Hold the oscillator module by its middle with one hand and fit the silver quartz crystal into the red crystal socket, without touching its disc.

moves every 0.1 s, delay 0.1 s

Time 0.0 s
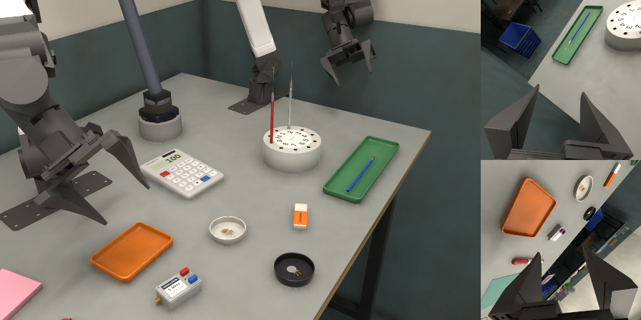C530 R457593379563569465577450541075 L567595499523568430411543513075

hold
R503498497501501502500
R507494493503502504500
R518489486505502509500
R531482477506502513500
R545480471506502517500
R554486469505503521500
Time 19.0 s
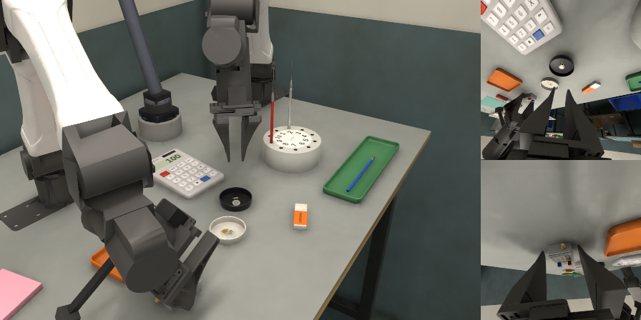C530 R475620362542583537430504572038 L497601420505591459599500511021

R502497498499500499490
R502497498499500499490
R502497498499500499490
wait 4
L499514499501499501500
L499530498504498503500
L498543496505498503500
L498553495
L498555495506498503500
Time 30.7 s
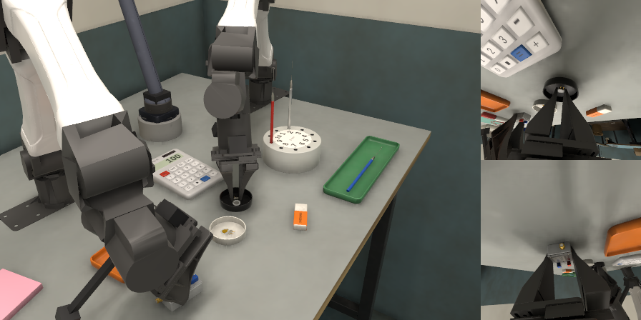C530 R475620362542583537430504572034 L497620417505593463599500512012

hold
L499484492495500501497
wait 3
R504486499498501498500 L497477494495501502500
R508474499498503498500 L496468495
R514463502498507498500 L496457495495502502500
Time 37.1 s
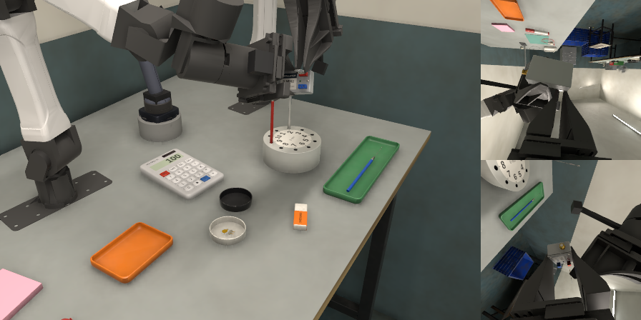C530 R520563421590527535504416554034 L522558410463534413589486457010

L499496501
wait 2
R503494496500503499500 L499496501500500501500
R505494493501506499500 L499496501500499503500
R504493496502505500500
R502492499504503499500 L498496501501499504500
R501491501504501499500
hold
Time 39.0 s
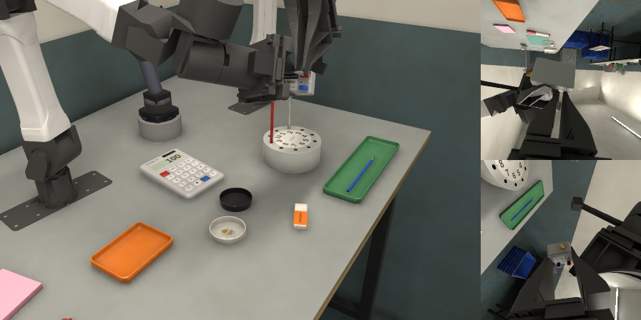C530 R520563421590528534506416553034 L522559411463535414589487457010

R501494499498500497500 L500496499498501498500
R501493500499500497500 L499496499498501499500
L499496499499500500500
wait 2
R501493500501501498500 L500492497496500499500
R501492501502501499500 L501489495495500499500
R501492501503501499500 L500491497496500499500
L500495499498500500500
L499496500499500500500
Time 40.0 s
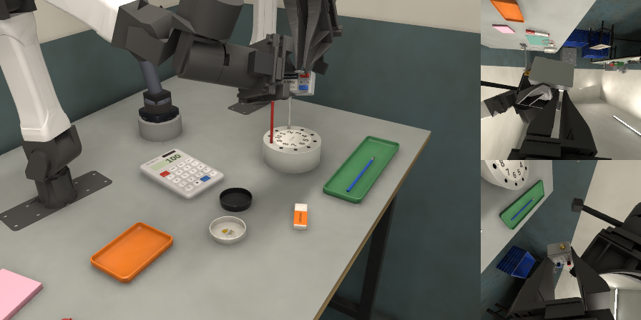C530 R520563421590528534506415553034 L522558411463534414589486456010

hold
R501493500 L499497500
R501493500500500498500
hold
hold
R501494500499500498500 L500500503501501499500
L500503504502501498500
L499501503501501499500
L499498501500500500500
L499496500499500500500
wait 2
R502494497499502498500 L502501502501498500500
R503495495498503498500 L504503503503497499500
R503494497499502498500 L503501502501498499500
R501494499499500498500 L500497501500500500500
R501493501 L499496500499500500500
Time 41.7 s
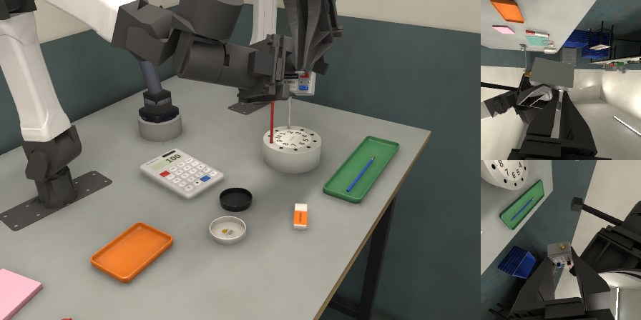C530 R520563421590528533507415553034 L522559411464535414589485457010

hold
hold
L502501502501498500500
L504504504503497499500
L503501503501498499500
L500498501500500500500
L499497501499500500500
hold
hold
R502494498499501498500 L502501503501499500500
R503494496499502498500 L503504504503497499500
R502494497 L502501503502498500500
R501493500499500498500 L500498501500500500500
L499496501499500500500
hold
hold
R502494497499502498500 L502501503501499500500
R503494495498503498500 L503504504503498499500
R502494497499502498500 L502501503501498500500
R501493499499500498500 L500498501500500500500
R501493500 L499497501499500500500
hold
hold
R501491499499501497500 L501500501500500500500
R502488497498501496500 L502504502502499500500
R502484496498502495500 L504510503503498500500
R503481494497503493500 L504515504505498501500
R503478493 L505518504506497501500
R504476493497503492500 L506521505507497501500
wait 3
R504475492496503491500 L506523506508497501500
R504474491496504491500 L507525506509496501500
R504472490496504490500 L508527507510496501500
R505470488496505490500 L510530508511495501500
R505469487495505489500 L510532509512495502500
R505468486 L511534510
L511534510513495502500
hold
hold
R505466486495506488500 L512535511
R505465485 L512537512514494502500
R506464483495507487500 L513540513515494502500
R506462482494507487500 L514543515517493502500
R506461481494508486500 L515545515
R506460480 L515546516518493502500
L515546516
hold
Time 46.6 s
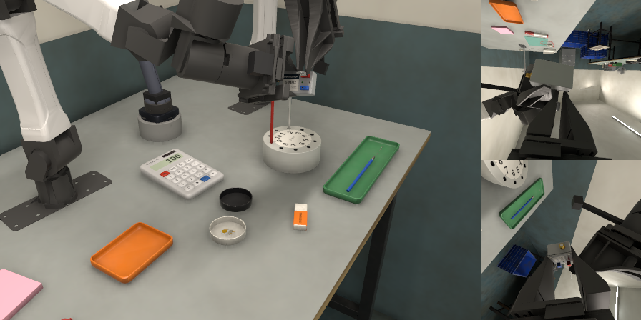C530 R521563419591528531508416553034 L524560411466536413590485458010

hold
R506458479494508485500 L516548518519492502500
R506456477493509485500 L517551519520492503500
R506455475493510484500 L519553521522491503500
R507453474 L519556522
L520556523523490503500
hold
hold
hold
hold
R507451473492511483500 L520558524524490503500
R507450471 L521561526525490503500
R507448470492512482500 L522563528526489503500
R507446469491512481500 L523566529527489503500
hold
R507446469
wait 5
R507447469490512481500
R507447468489512481500
R507448468487511480500
R507448467485511480500
R507448467484511479500
R507448467484511479500
R507448467 L522565529527489503500
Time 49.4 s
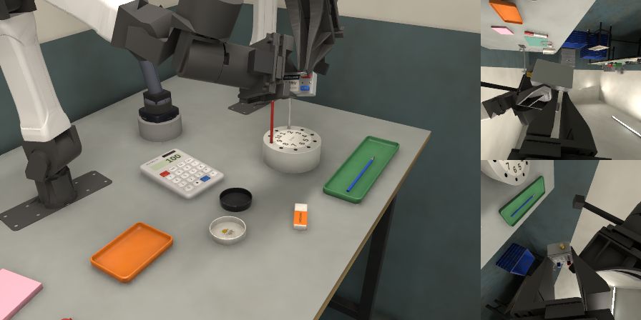C530 R521563418591527530506418557034 L524560411466536413590486458010

hold
hold
hold
hold
R506452472490510483500 L520557525524490503500
R506458477492509485500 L517549520520492502500
R505465482494507487500 L513538514515494502500
R504472487495505490500 L510527508510495501500
R503477491497503492500 L507519505507497501500
R502481494497502494500 L505513502505498500500
R502482494 L505512502504498500500
hold
R502482494497503494500
hold
hold
L506513502504498500508
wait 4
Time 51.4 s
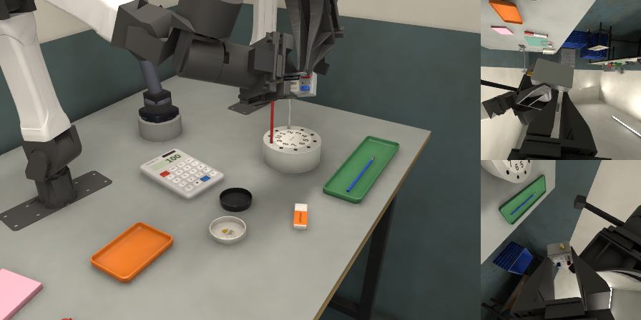C530 R521563419591527531505419558034 L524559411465535413590486458010

hold
R502481494 L506513502
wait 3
R502482495497501493500 L503493505500500499500
R502482496496501493500 L501476509497502498500
R500485499494500494500 L501465515496502497500
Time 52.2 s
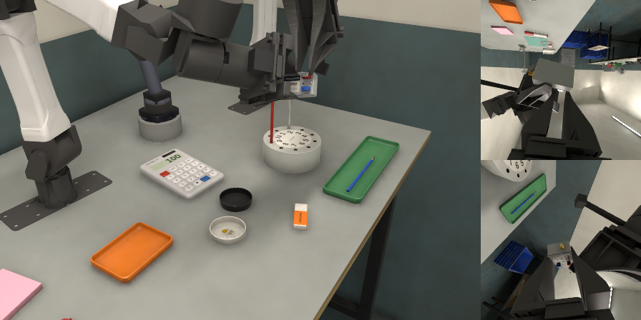C530 R521563418591528530505419558034 L524559411465536413590486458018

R499487501492499495500 L502455521495502496500
R499487502486497493500 L502447530494503494500
R499488502479494490500 L503443539494503491500
R498489502468490487500 L506448547496503486500
R498490503458486484500 L508458552498503482500
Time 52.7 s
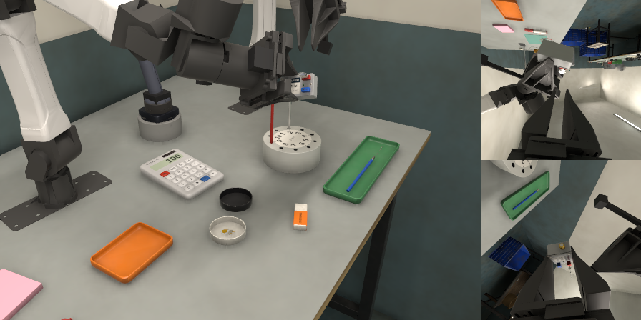C530 R521564419591528531500427568034 L525547419467535412588479458018

R498490502450483481500 L504478552502505480500
R499489500445481479500 L498497549505507479500
R501486498443480477500 L496509541506508478500
R502485496442480477500 L495513533505508477497
R503482496441479476500 L495517527504508476500
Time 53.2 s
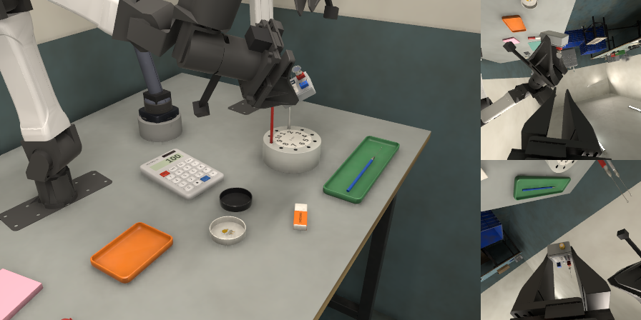C530 R520567420589530535473473592034 L525541432469541414578461452015

R504479496441479475500 L493519521504508475500
R504476496442479475500 L494517514501508475500
R505473497445480475500 L496513506498507475500
R505472497449481477500 L498511503497506477500
R505471498455483479500 L498510502497506479500
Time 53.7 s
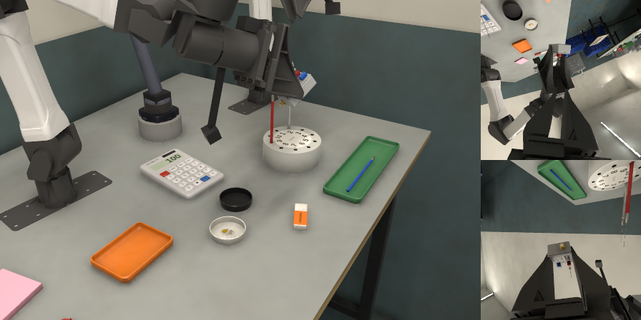C530 R522565420587531538452534581034 L522547436471549418562444444015

R504472499463487482500 L500506501497504482500
R503473500471490485500 L501502500497503485500
R501475500480493488500
R501478500
R501484500493498494500 L502497500498500496500
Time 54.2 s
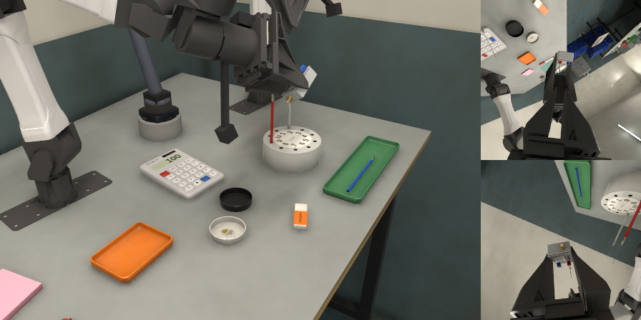C530 R523564419586533539449561561034 L521549436474553419551437442015

R501489500496498496500 L501499501499500499500
R501491500498499496500
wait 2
L500509494501500503500
L499519487502501505500
L499528481504501507500
L498537476505502509500
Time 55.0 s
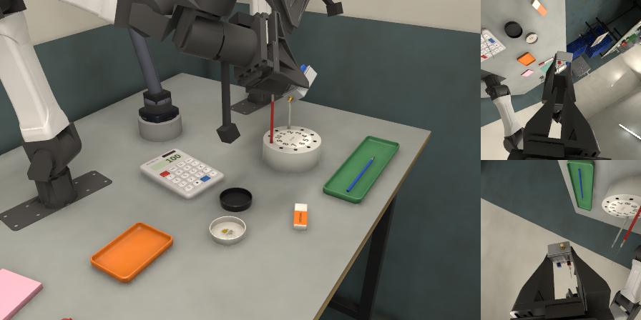C530 R523564419586533539449562559034 L521550435474553420552437442015

L499538476506502509500
L499532480504501508500
L498520485
L498510490
L498501494498501502500
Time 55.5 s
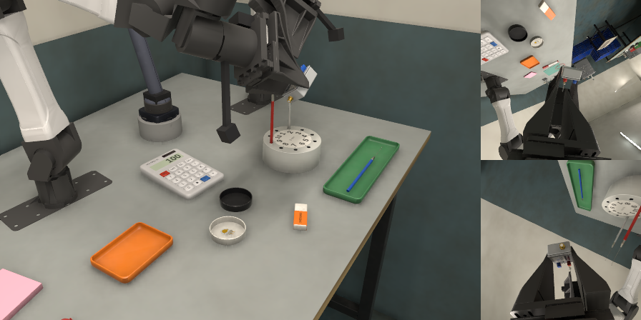C530 R523564419586533539449562559034 L521560429470556423555444438015

L499495497498501500500
L499495499
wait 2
L499496492498499500503
L498496485498498500500
L497498480
L497500476498497499500
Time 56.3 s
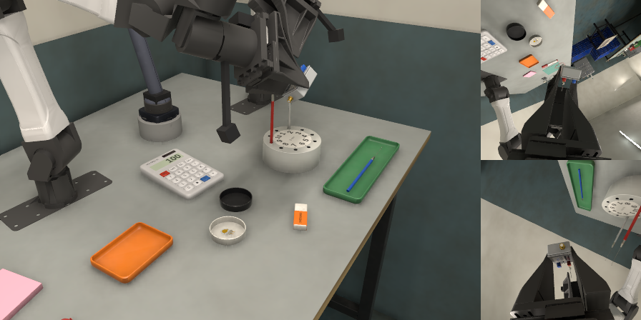C530 R523563419586533539449562559034 L520559428469555423554444438018

L496499475
L497497478
hold
hold
L501492492497498499500
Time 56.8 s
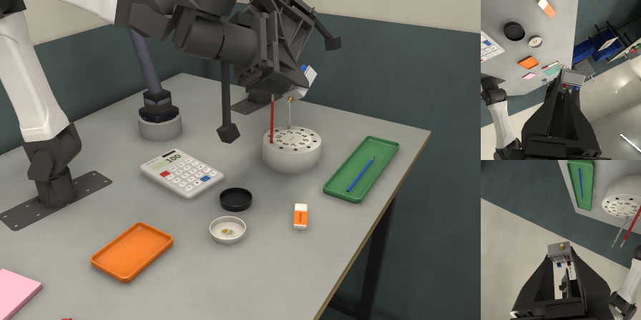C530 R523563419586533539449562559034 L518562424470557423555444437018

L500493497498500499500
L500494498
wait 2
R502492503 L494495500499501504500
R502492506498500497500 L489495501500502507500
R502492508499499497500 L492496500499502505500
R501492509499498497500 L497496499499501501500
L500496499
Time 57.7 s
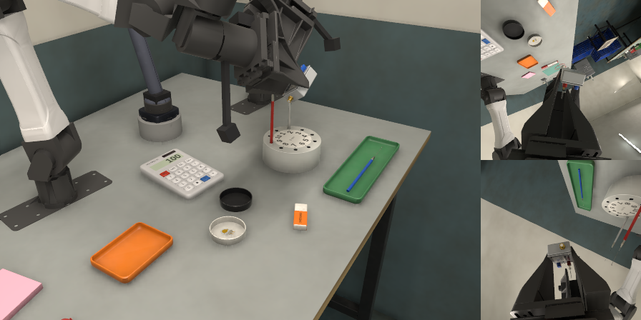C530 R523564420586533540449562559034 L518562424468556423555445437018

L501496499
R501492502
R501492500
hold
hold
R501491503500498497500 L504497499500497499500
R500491506501497497500 L506497500500495500500
R501491504500498497500 L504497500500497500500
R501492502500499497500 L501496499499499500500
R501492501499500497500
L499496499
L500496499499500500500
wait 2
R499496501500500499500 L496496499499502501500
R498498501500500500500 L493495500498503502500
R499496500500500499500 L495496500
R500493500499500498500 L499496499499501500500
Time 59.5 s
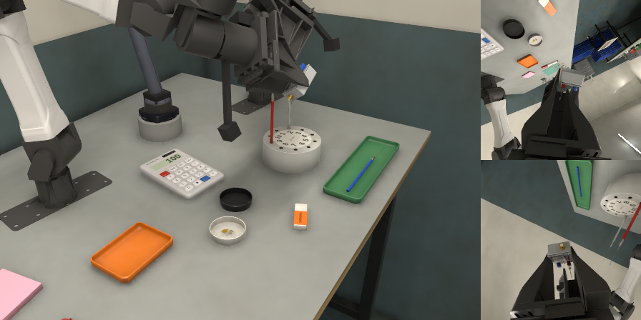C530 R523564421585533540448562559034 L518562424469556423556445437018

R501492500499500497500 L500496499499500500500
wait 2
L504496499498500497500
L506496498498500495500
L503496498498501496500
L500496499498501499500
L499496499499500500500
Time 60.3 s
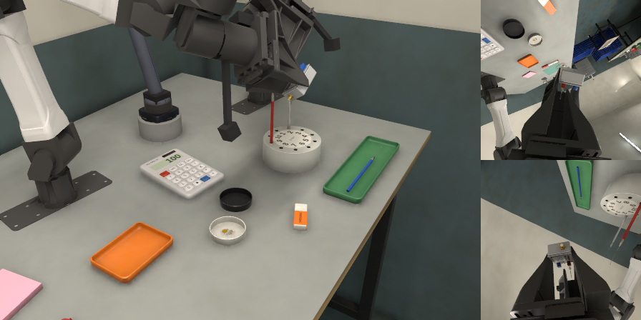C530 R523563421585533540448562559034 L518562424469556423555445437018

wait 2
L500496499499500500497
hold
L500496499499500500497
hold
L500496499499500500497
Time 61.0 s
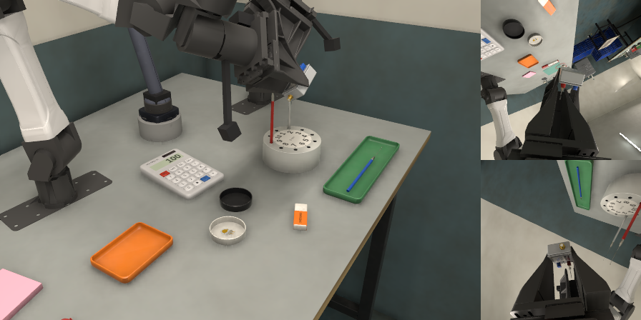C530 R523563421585533540448562559034 L518562424468556423555445437012

hold
L500496499499500500497
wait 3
R501487502499499496500 L503502501501498500500
R501480504499498494500 L508509503504497499508
R501471506499497491500 L514519506508494498500
R501461509499495487500 L519530510512492497500
R501451512499494484500 L525540515516490496500
R500442515499492481500 L530549520520488495500
R499437517499491480500 L533555523522486495500
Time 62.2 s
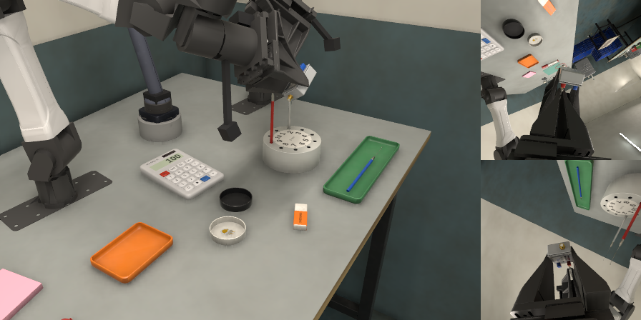C530 R523563421585532541448563559034 L519562424470557423555445437004

R499433518499491478500 L535559525524485494500
R498433518 L535559526
R498433518
L534558526
R498433517499491479500
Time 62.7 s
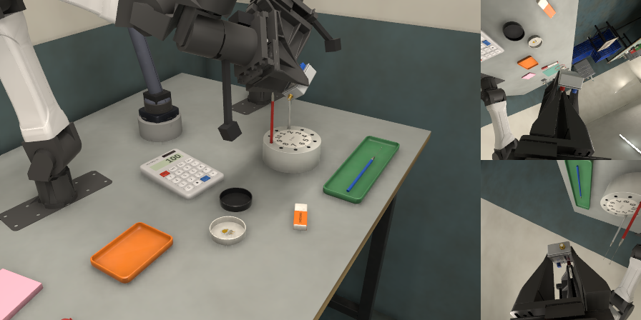C530 R523563421585532541448563558034 L520563424471558424555445438004

hold
hold
hold
R499440515499492481500 L528550522520488496500
R500447513499493483500 L523543518517490497500
R501456510499495486500 L518533513513493497500
R502465507499496489500 L512523508509495498500
R502472505499497491500 L508516504506497499500
R502477504499498492500 L505511502504498499500
R502477503499498493500 L505510501
R502477503 L505510501504498499500
hold
hold
L506511501504498499512
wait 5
L504494506500500499500
L503478511497502499500
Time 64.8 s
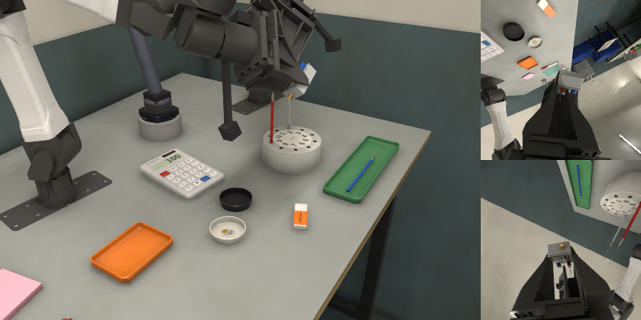C530 R523563421585532541448562558034 L519563424470557423555445438016

L505469521496502499500
R502479502 L509461530
R502490495498500497500 L511452539
R502502485497501502500 L512450545
R501512471495503507500 L511454548
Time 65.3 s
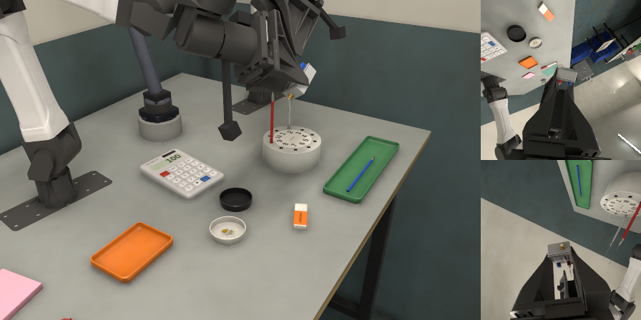C530 R523563420585533541448563558034 L524555432472555422556443440016

R498522456494505512500 L508462548
R493532441493506517500 L504471542
R484541433493507522500 L500478535
R473547429494506525500 L497485525
R464549428495505528500
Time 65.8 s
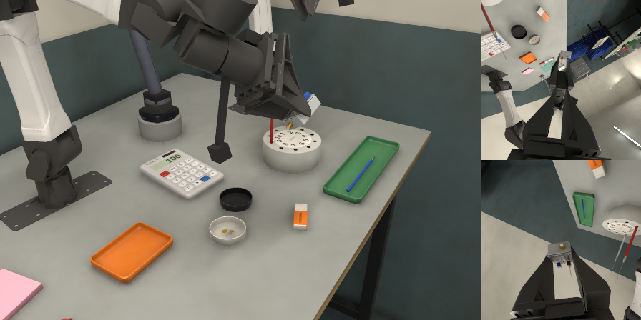C530 R521573400582550528445557560034 L528546444472555421555442440016

R455551431498504529500
R448551436501502529500
R441550444505501528500
R436549451508500527500
R435546460511499524500 L497488506
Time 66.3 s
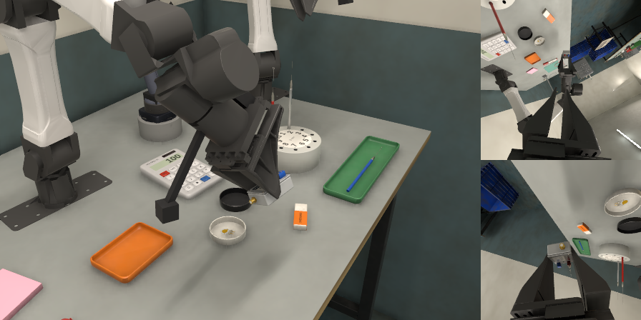C530 R504591373564574521436537567034 L527547445470556423555444438016

R436543470513498521500
R440540478514497517500
R446539485514497514500
R455542491513497510500
R465544496511497506500
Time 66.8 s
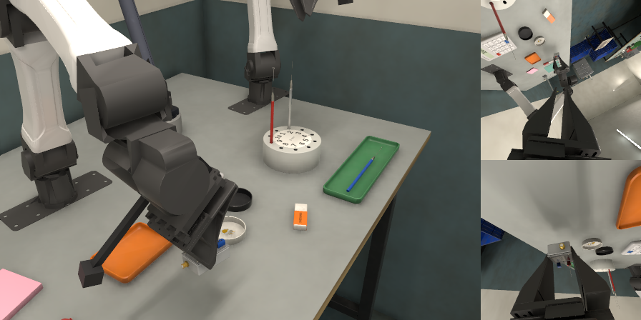C530 R482607361547583530432512572034 L527547445470556423555444438016

R475542500508497503500
R482539504507497502500
R489533506
R496524503
R500516500
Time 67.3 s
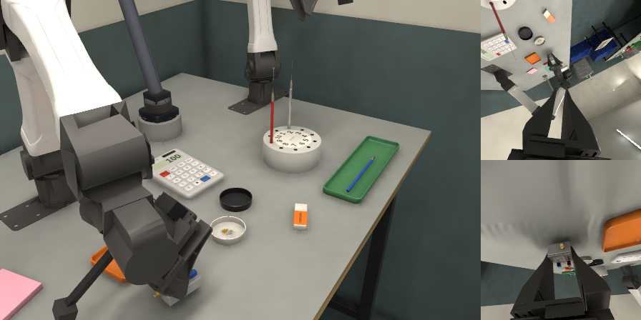C530 R475618362542583537430503572034 L527547445470556423555444438016

hold
hold
hold
hold
hold
R500510501
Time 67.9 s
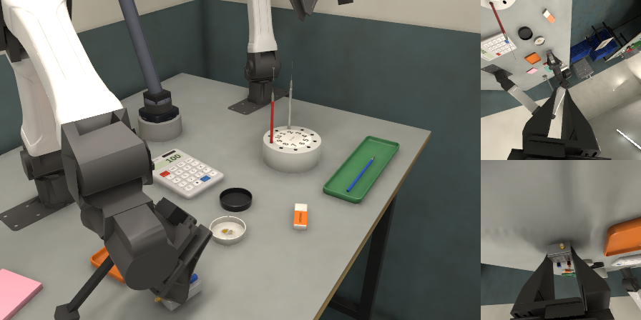C530 R475619361542583536430505571034 L527547445470556423555444438016

R500512501
hold
R500513501502499499500
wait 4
R500513500501500499500
hold
R500514500
hold
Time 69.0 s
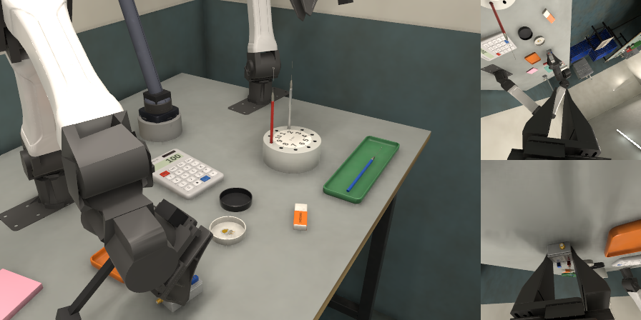C530 R475620361543582537430505571034 L527546445470556423555444438016

hold
R499514500
hold
hold
R500506499
R501500499499500500540
R501498498499500500540
R501498498499500500532
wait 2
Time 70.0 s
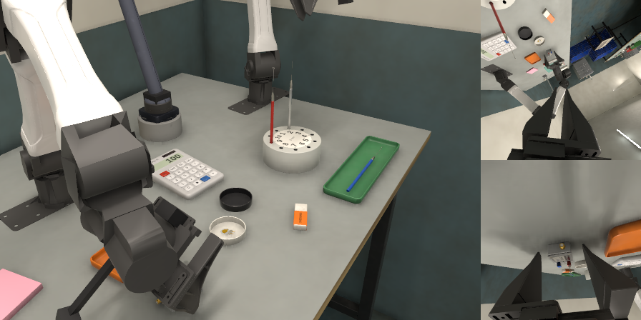C530 R476620361543582537430505571075 L527546445470556423555444438016

hold
R501487494497500498500
R500474491496499498500
R497461488495499498500
R495447487495499499500
R495434492495500500500
R497427504497500501500
R507432525499495503500
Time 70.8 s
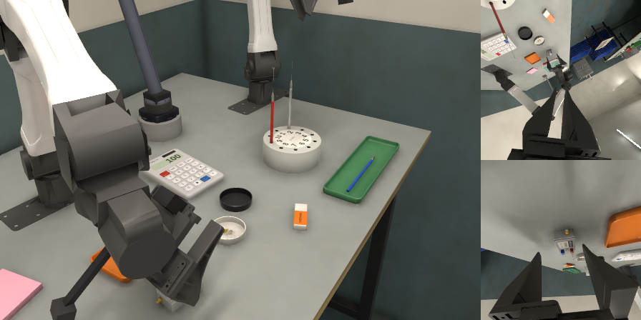C530 R476608358544583534430508571075 L527546445470556423555444438016

R519443545500488505500
R529460564501482507500
R534475577501477508500
R532489579499476507500
R528497577496476506500
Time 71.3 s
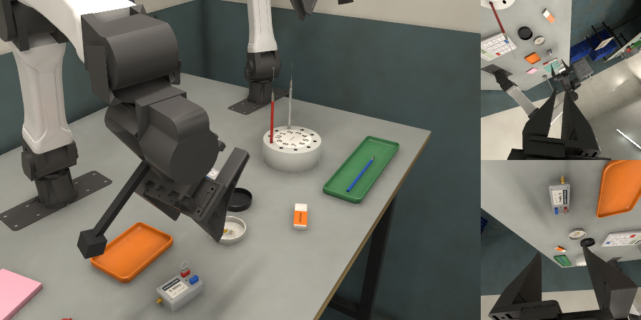C530 R487594374534584542417507555075 L527546445470556423555444438016

R524501574494476504500
R519506575494477504500
R513519572495478506500
R510531565496479507500
R506539555495482506500
